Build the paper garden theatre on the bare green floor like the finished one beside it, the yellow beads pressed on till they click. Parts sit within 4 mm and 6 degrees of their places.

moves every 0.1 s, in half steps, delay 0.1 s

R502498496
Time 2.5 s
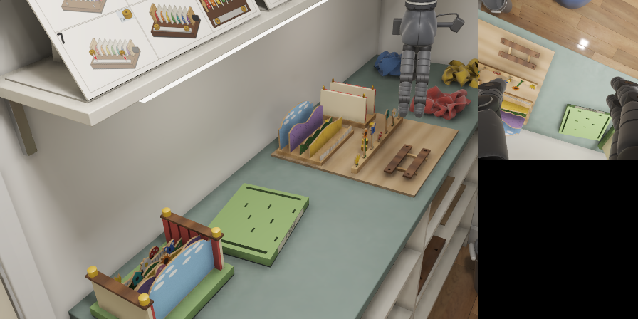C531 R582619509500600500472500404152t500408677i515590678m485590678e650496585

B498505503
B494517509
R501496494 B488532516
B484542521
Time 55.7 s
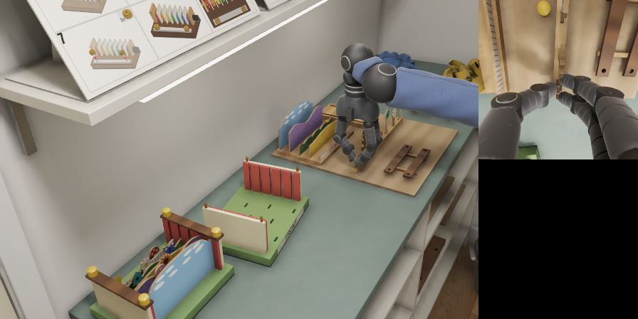C531 R562678542504600497582495443000t500488677i515511679m485510679e668636484

Rt500509495i500494496m500494496
Ri500493497
Rt500509496i500493497m500493497
hold
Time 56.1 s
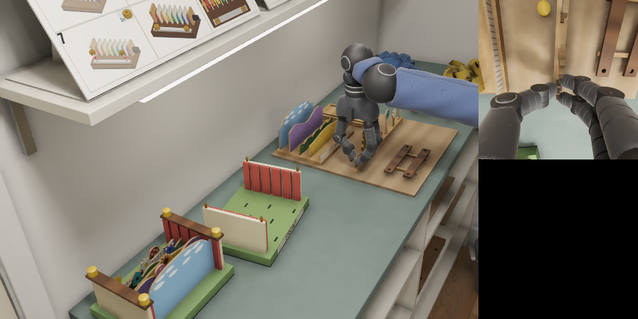C531 R562678542504600497582495443000t500489676i515510678m485510678e668636483

hold
R502482499
R502468499
R502458499501500502500
R501458494501500504500
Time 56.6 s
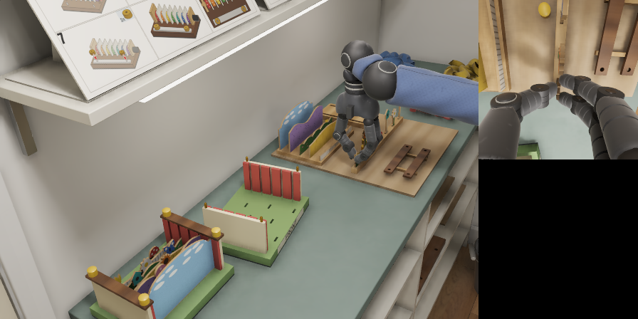C531 R562675542504600498582496443000t500489676i515510678m485510678e668636485

R492468483505500509500
R479482468508498514500
R465488446510496512500
R454484430508494509500
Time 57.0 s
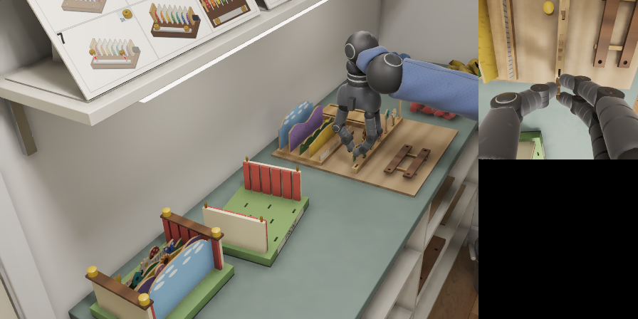C531 R560670539498600501582502443000t500489676i515510678m485510678e670636484

R444480411504492505500
R440476402500492503500
R438474401498492501500
R437476399497492500500
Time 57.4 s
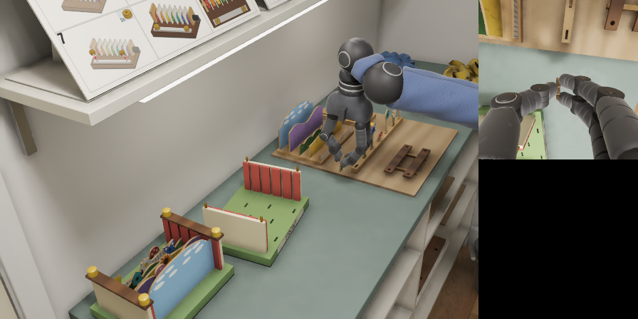C531 R546666520494600504585508448000t500489676i515510678m485510678e664636480

R435480403497492500500
R431482411496492498500e432486460
R426492431495492494500
R425504455494494492500
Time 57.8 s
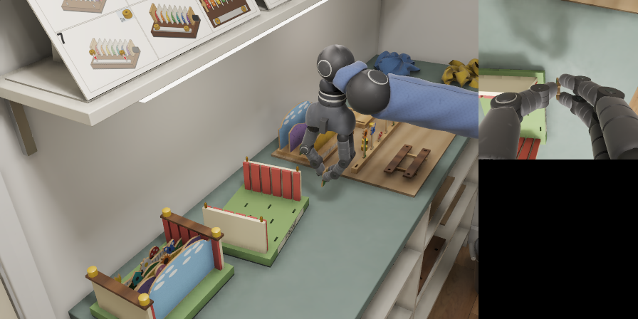C531 R532663500496600502588505453000t500489676i515510678m485510678e651633474

R430518477492496491500
R443530492494498489500
R466532499
R487530500499500498500
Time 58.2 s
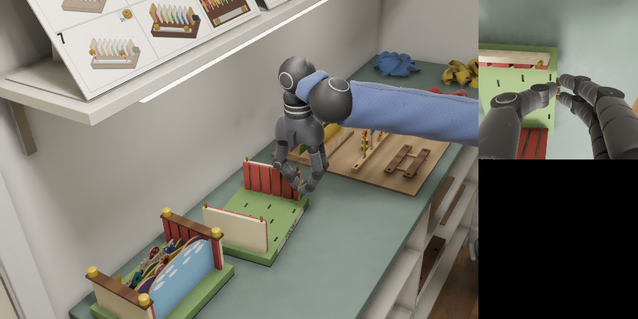C531 R518668497504600498589496455000t500489676i515510678m485510678e636626469

R502516499
R503502500
hold
hold
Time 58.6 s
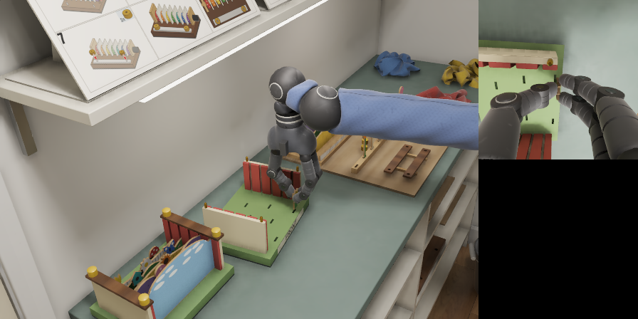C531 R517672497504600498589495455000t500489676i515510678m485510678e636627468

hold
hold
R503496500
R504496502
hold
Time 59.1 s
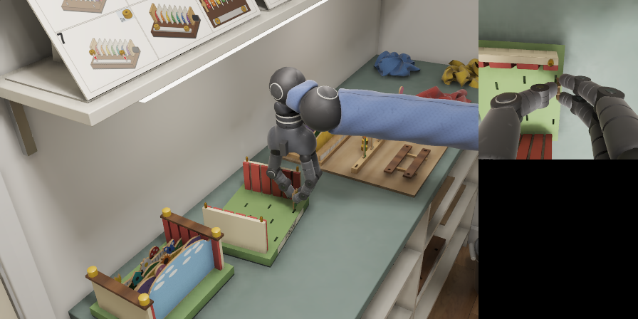C531 R517672497504600498589495455000t500489676i515510678m485510678e636627467

hold
hold
R500498500500494497500
R497500500500490497500
